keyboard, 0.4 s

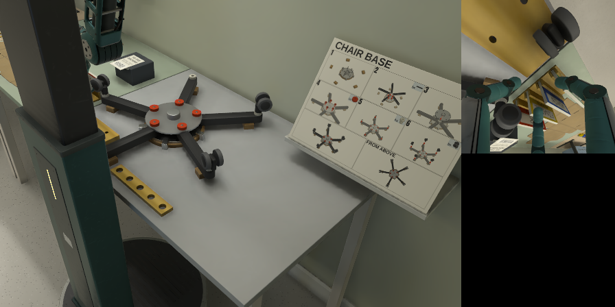R -499 752 1287, -23 95 22, -84 -30 44, 63, tips 0 -40 153, 34 20 153, -34 20 152. Base. Camera 1640, 2 61 79, 100 -4 0

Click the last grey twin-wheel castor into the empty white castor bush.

> a4 r2 s4 k3 e29 j6 x1
